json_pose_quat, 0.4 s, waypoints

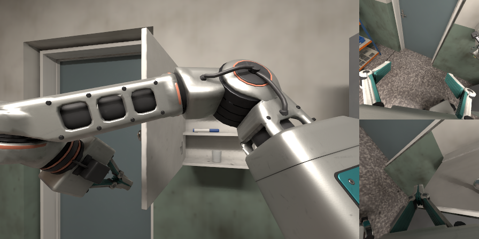R 518 -151 1310, 47 -65 -60, 12 -62 78, 0. L 423 302 1447, 71 -33 -62, -47 -88 -8, 144. Camera 116 -51 1480, 83 -56 0, -56 -83 0
{"right": {"position": [0.518, -0.151, 1.310], "rotation": [0.407, 0.879, 0.159, 0.192], "gripper": 0.000}, "left": {"position": [0.423, 0.302, 1.447], "rotation": [0.073, 0.869, -0.236, 0.428], "gripper": 0.144}}

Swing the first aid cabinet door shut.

{"right": {"position": [0.545, -0.221, 1.299], "rotation": [0.455, 0.866, 0.160, 0.128]}, "left": {"position": [0.423, 0.302, 1.448], "rotation": [0.074, 0.869, -0.237, 0.428]}}
